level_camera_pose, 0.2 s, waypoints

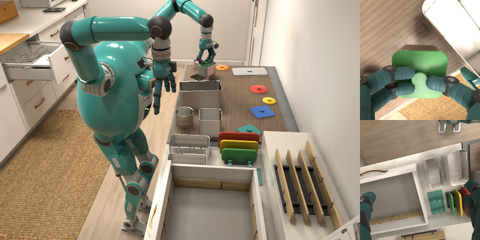R -65 492 877, 0 100 0, 28 0 96, 126, tips 0 -75 146, 12 74 147, -12 74 147. L 128 668 1583, 0 100 -1, -73 0 -68, 13, tips 0 16 129, 12 -14 131, -12 -14 131. Base. Camera 1731, -1 55 83, 100 3 0
R484623469500600500528500596126t500500500i500500500m500500500 L532667646500600499427500432013t500500500i500500500m500500500 B500500500

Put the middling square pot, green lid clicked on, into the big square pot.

R484623469501600499528500596126 L524674660500600500424500435000t500490495i500511494m500511494
